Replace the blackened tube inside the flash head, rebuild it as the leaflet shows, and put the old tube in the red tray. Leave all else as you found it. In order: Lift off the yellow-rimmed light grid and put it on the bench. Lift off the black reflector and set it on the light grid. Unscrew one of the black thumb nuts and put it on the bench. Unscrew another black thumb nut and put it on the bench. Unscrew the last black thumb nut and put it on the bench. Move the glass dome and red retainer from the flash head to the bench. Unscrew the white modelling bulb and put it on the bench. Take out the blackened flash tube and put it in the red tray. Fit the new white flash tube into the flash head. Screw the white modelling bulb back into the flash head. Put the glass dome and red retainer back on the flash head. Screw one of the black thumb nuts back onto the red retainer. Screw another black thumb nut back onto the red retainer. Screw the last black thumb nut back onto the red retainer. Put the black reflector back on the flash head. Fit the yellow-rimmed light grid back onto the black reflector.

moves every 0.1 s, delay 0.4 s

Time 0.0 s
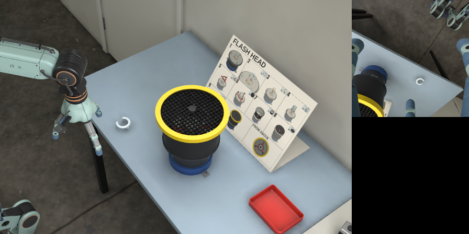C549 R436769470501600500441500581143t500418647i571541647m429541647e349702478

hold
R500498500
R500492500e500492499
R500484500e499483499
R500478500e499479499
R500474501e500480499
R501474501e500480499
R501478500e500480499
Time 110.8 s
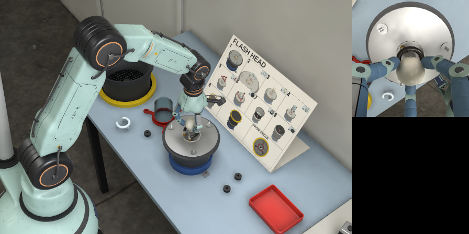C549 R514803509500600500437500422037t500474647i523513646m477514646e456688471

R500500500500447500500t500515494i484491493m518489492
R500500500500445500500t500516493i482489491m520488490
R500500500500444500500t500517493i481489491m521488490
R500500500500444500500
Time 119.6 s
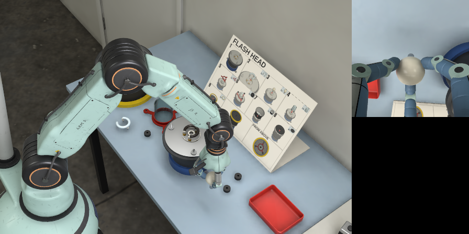C549 R531825466499600500489499599036t500474647i523513646m477513646e475698458

hold
hold
hold
R499502500
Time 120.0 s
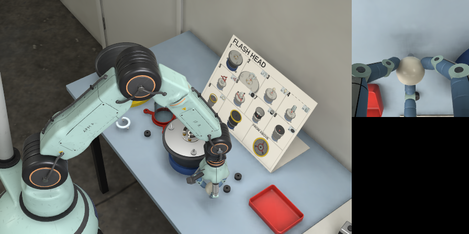C549 R531834465500600500492500600036t500474647i523513646m477513646e479702459

R499503500
R499503500
R500503500
R500503500
R500503500
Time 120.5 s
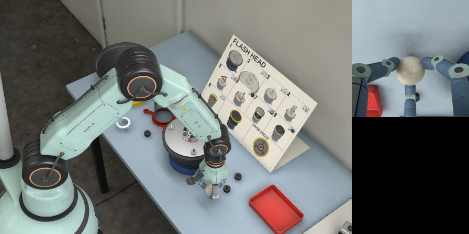C549 R531835465500600500491500600036t500474647i523513646m477513646e479702459

R500500500
hold
hold
hold
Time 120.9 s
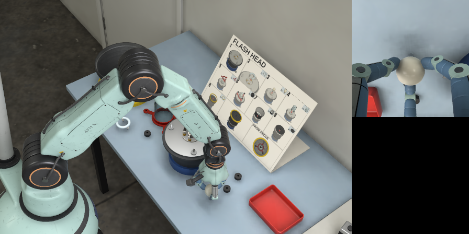C549 R531836465500600500491500600036t500474647i523513646m477513646e480703459

Ri483487491m518486490
hold
Rt500511496i489491495m512491494
Rt500503499i497498499m503498499
Rt500499500i501501500m499501500
Rt500497500i503502500m497502500
Rt500493500i506503500m494503500
Rt500490499i509505500m492505500
Rt500493499i506503500m494503500
Rt500497500m497502500
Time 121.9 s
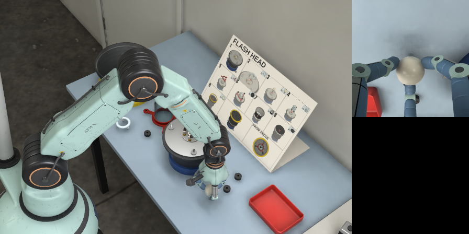C549 R531835465500600500491500600040t500473647i524514646m476514646e480703459

R500497500
R500488500
R500476500
R500463500
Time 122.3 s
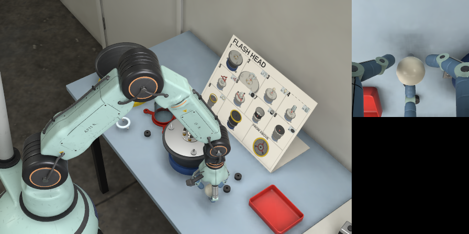C549 R531836465500600500491500600057t500464646i531518646m469518646e480703459

R499454502t500495500i504502500m496502500
R497451507
R495452515m496502500
R492457525
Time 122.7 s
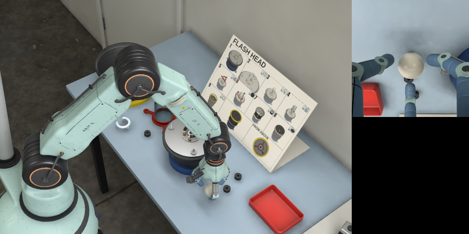C549 R531828465500600500491500600057t500464647i531518646m469518646e474697458

R488465533
R485476541
R483486545
R482493548
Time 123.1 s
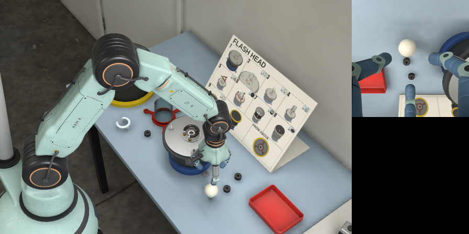C549 R529807470501600500491500600065t500459647i535520646m465520646e462688458

R482497548500500501500
R483501545
R486504539
R490507528
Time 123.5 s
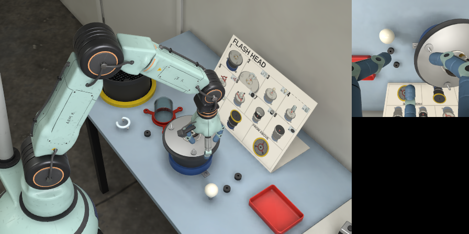C549 R522798488501600500491500600066t500459647i535520646m465520646e455685463

R494508515
R498505506
hold
R500500500
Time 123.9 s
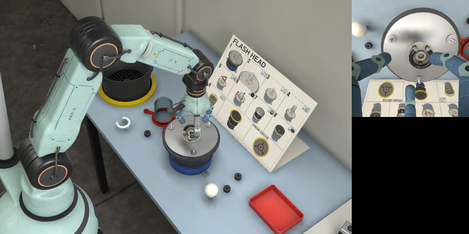C549 R515798506500600499491501600066t500459647i535520646m465520646e455687470

hold
R500502500
R501508500
R501515500
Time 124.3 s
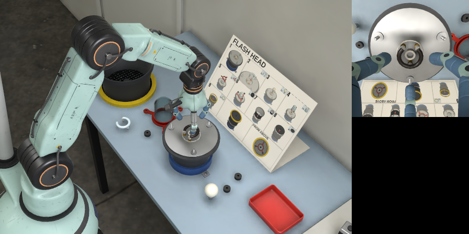C549 R514800509500600500491500600066t500459647i535520646m465520646e455687470

R500521499
R500522499t500505500i496498500m504498500
R500518500
R500511500t500505500m504498500
R500505500t500505500i496498500m504498500
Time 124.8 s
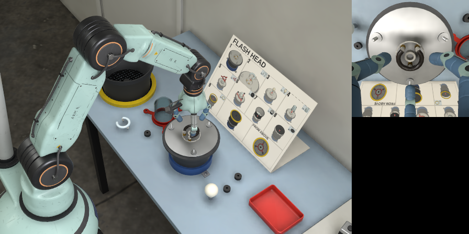C549 R514805509500600500491500600066t500459647i535520646m465520646e458689472

Rt500505500m504498500
Rt500505500i496498500m504498500
R500500500t500505500m504498500
Rt500502499i499500500m501499499
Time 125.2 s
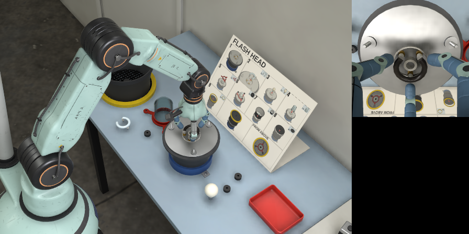C549 R514812509499600500491500600057t500464647i532518646m468518646e460692474

Rt500508497i492495497m509494497
R500499500t500514495i484490494m517490493
R500494500t500517494i479488491m521488491
R500487500i480488492
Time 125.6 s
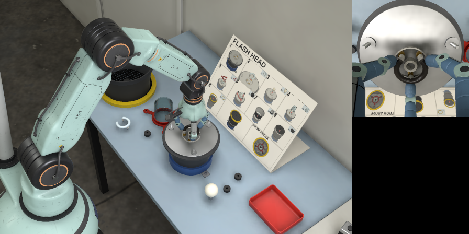C549 R514812509500600500491500600051t500468647i529517646m471517647e460692473

R500481500
R501479499
R505482495
R513487489
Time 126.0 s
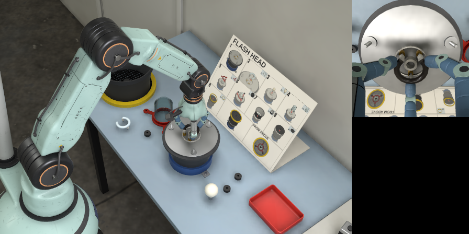C549 R514809509500600500491500600047t500470646i528516646m472516646e459690473

R525493479
R534498470
R539501466
R540503465
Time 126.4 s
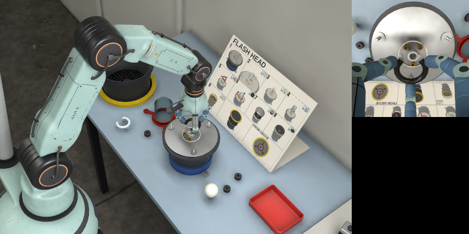C549 R517801506500600500491500600047t500470646i528516646m472516646e457688470

R540504465
R540506464
R541507463
R541509464
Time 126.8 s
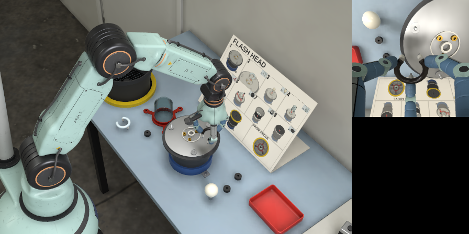C549 R533801492499600500491499600047t500470646i528516646m472516646e465692466

R540511464
R539513465
R538516467
R537520467
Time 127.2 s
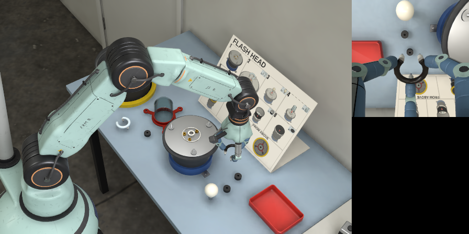C549 R551804477499600500491500600047t500470646i528516646m472516646e477700461

R535525469
R531530472
R525535479
R517535486
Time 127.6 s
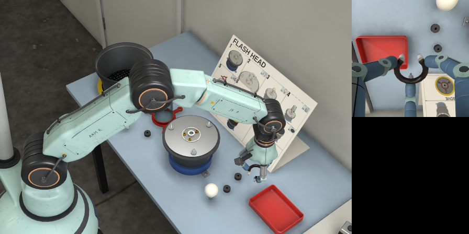C549 R568811461499600500491500600047t500470646i528516646m472516646e489713455

R509530492
R503519498
R501510500
hold
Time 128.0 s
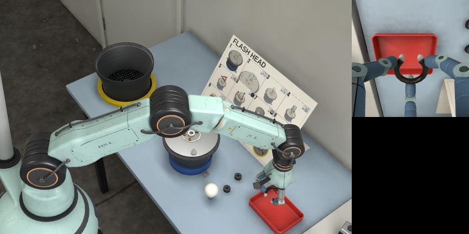C549 R579825452499600500491500600047t500470646i528516646m472516646e499730450

R500500500500500499500
hold
hold
R501506501
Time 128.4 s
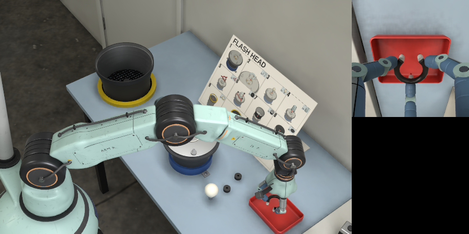C549 R580830451500600500491500600047t500470646i528516646m472516646e501733449

R502513501
R501519501500501500500
R501520501
R501517500
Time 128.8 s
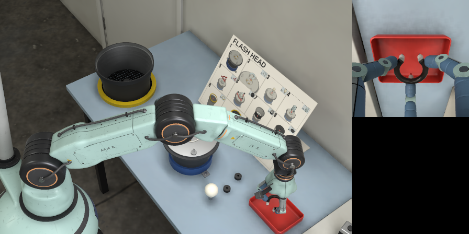C549 R580831451501600500491500600047t500470646i528516646m472516646e501733450

R500512500
R500506500
hold
hold
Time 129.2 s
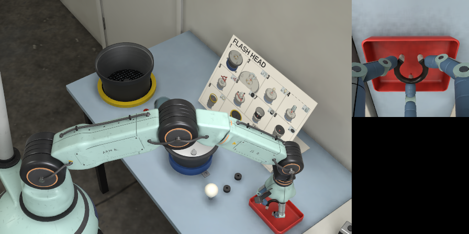C549 R581839451500600500492500600047t500470646i528516646m472516646e502739450

hold
R500501500
R500502499
R500503499
R500505500
R500506500
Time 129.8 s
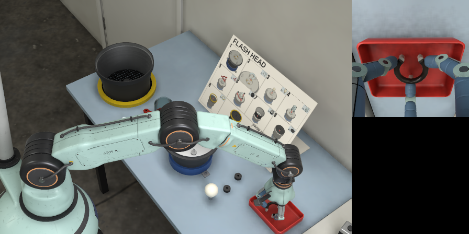C549 R581841451500600500492500600047t500470646i528516646m472516646e503740450

R500500500
R500499500
hold
hold
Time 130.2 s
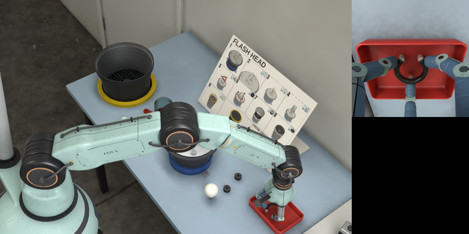C549 R581842451501600500492500600047t500470646i528516646m473516646e503740450

hold
hold
Rt500511496i486491495m513492495
Rt500503499i496497499m504498499
Rt500499500i501501500m499501500
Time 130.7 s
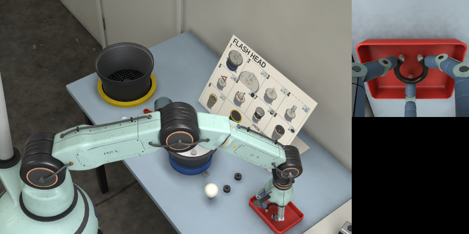C549 R581842451500600500492500600049t500469646i528516646m472517646e503740450

Rt500497500i503502500m497502500
Rt500496500i504502500m496502500
hold
Rt500496500i501501500m499501500
Rm499500500
R500498500i500500501
R500488500t500499500
R500477501i501500500
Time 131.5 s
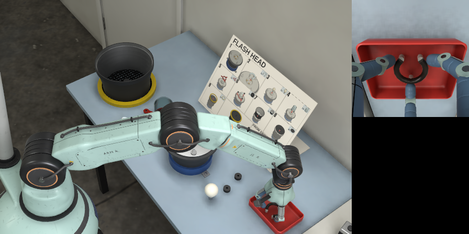C549 R581842451500600500492500600057t500464646i532518646m468519646e503740450

R497466502500502501500m499501501
R493459505500505501500t500497500i503502500m497502501
R486459511500507500500
R478463517500509500500t500497500
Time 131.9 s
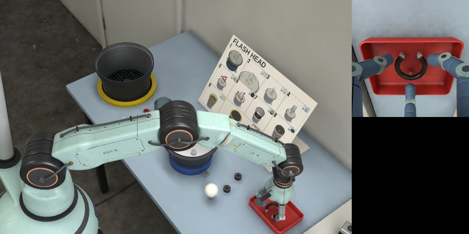C549 R581837451501600500492500600059t500462646i532519647m468518646e502737450

R470467522500511501500
R465472527500512501500
R462478529499511501500
R460481530499511501500
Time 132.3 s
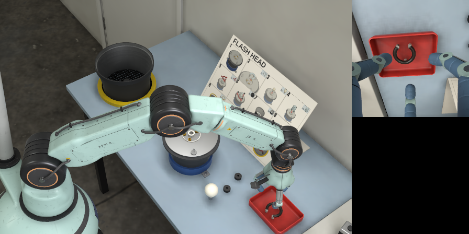C549 R575820456501600500502500600065t500460646i535520647m465520647e495722452

R459485531500512501500
R457487532501512501500
R456490532500512501500
R456491532500512501500
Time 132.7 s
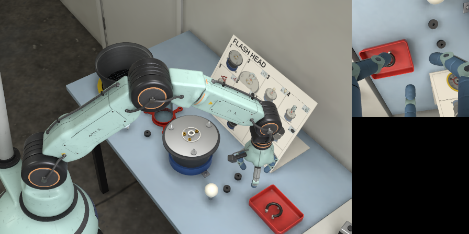C549 R558809468501600499520501598065t500459646i535520647m465520647e482705458

R457493532500511501500
R457495532500511501500
R457496532500512501500
R457496532500512500500
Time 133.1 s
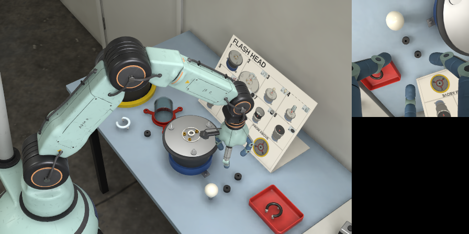C549 R539804481500600499537500593065t500459646i535520647m465520647e469694463

R457497532501511500500
R457498532501511501500
R457499533500512501500
R457500532500512501500
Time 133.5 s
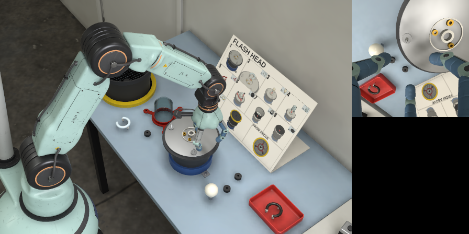C549 R520802495501600499553501585065t500459646i535520647m465520647e457687466

R457501532501511501500
R457502532501511501500
R456504533500512501500
R458506532500512500500
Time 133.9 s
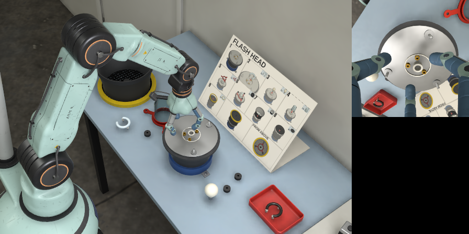C549 R501802509500600499567501574065t500459646i535520647m465520647e448684469

R458509531501511500500
R458511531501511501500
R459514531501512501500
R460519531501512501500
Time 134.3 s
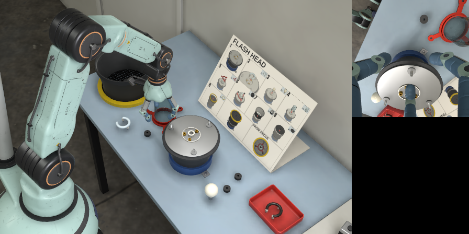C549 R482803523500600499579500561065t500459646i535520647m465520647e443683473

R463524528500511501500
R468530524500510500500
R476534518501510500500
R483536513501509501500
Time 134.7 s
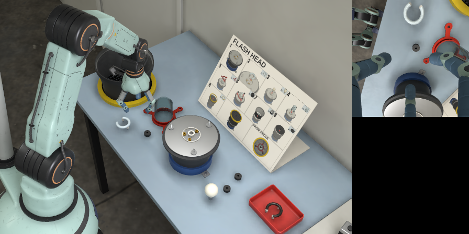C549 R464810536500600499589500546065t500459646i535520647m465520647e439685481

R491530507501505501500
R496522502501502500500
R499511500
hold
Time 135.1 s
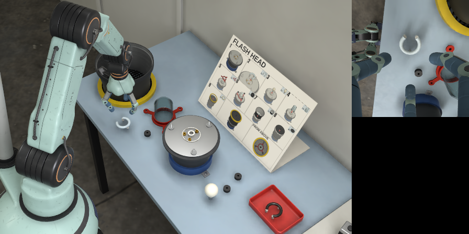C549 R453824545500600499595501532065t500459646i535520647m465520647e439693494

hold
R500501499
R501508499
R502515498
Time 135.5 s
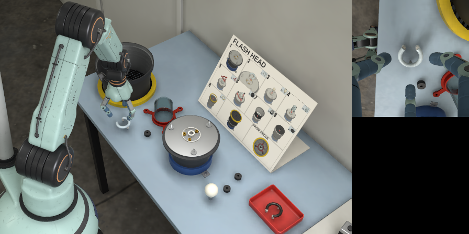C549 R452829545500600500595501530065t500459646i535520647m465520647e440696498

R502522499500501500500
R501526499t500505500i496497500m505497500
R500522500
R499515499i495497500
R499507499t500505500i495498500m505497500
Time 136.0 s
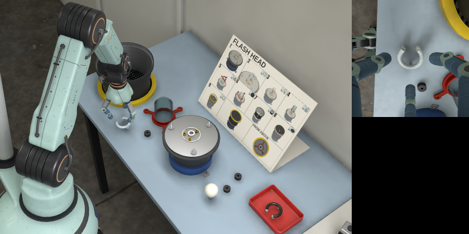C549 R452834545499600500595501530065t500459646i535520647m465520647e442699501

R500502500t500505500i495498500m505497500
Ri495497500m505497500
Rt500505500i499500500m501500500
Rt500505498i492496497m508496497
